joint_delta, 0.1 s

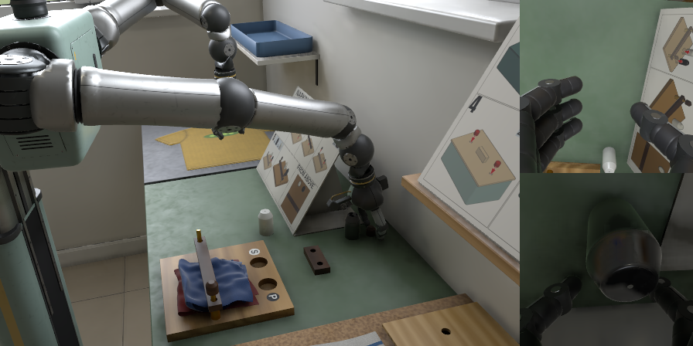R joints 81 -9 -127 25 -48 21 38, 745 -28 20, 25 11 -96, -20 98 6, 46, tips 0 -33 145, 23 103 129, 0 31 146, -23 102 129. L joints 123 58 -126 126 -74 9 -19, 425 299 192, 0 0 -100, 99 12 0, 46, tips 0 33 145, 23 -31 146, 0 -31 146, -23 -31 147. Torso joints 742. Base. Camera 377 -990 662, 9 90 -43, 99 -12 -6

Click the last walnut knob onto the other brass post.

R507517523538492472499499i500500500m500500500r500500500 L499501499499500499498499t500500500i500501500m500500500r500500500 B500500500
